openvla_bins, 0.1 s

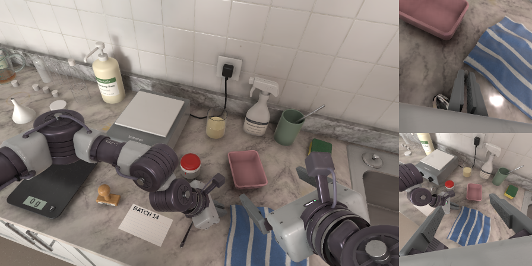R 133 97 428, -17 -14 98, 91 -41 10, 104. L 69 222 694, 58 38 72, 31 72 -62, 8. Camera 665, 4 -67 -74

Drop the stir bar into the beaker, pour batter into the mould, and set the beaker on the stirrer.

128 128 128 128 128 128 255 127 123 123 128 128 128 0
